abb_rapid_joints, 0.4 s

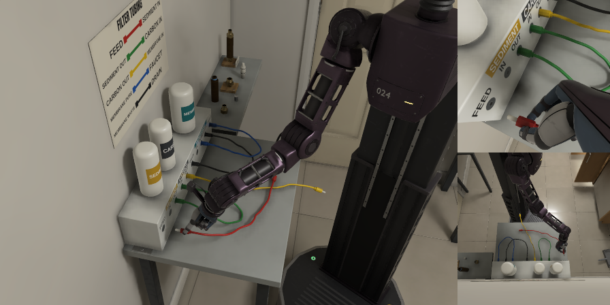R joints 20 3 12 65 -25 -72 161, 517 -330 908, 71 -21 -67, -69 -42 -59, 4, tips 14 27 104, 13 50 106, 6 38 53, -8 36 47, -18 35 43. Torso joints 898. Base. Camera 984 239 1851, -56 -49 -67, -66 75 0
MoveAbsJ [20.5,3.3,12.2,64.7,-24.5,-71.9,160.8], vmax, fine, tool0;
g_MoveTo 3.7;
Set_thumb [14.0,27.4,104.3];
Set_index [13.1,49.8,105.6];
Set_middle [5.6,37.7,52.5];
Set_ring [-8.4,35.8,46.6];
Set_little [-18.4,35.5,42.6];
Set_torso [898.1];
Set_base [0.0,0.0,0.0];

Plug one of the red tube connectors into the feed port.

MoveAbsJ [23.7,4.8,13.9,57.4,-24.8,-67.9,164.0], vmax, fine, tool0;
g_MoveTo 0.0;
Set_thumb [15.9,43.5,98.3];
Set_index [16.2,33.6,98.5];
Set_middle [5.5,37.8,52.5];
Set_ring [-8.8,35.2,47.0];
Set_little [-17.8,34.7,42.4];
Set_base [0.0,-0.1,0.0];
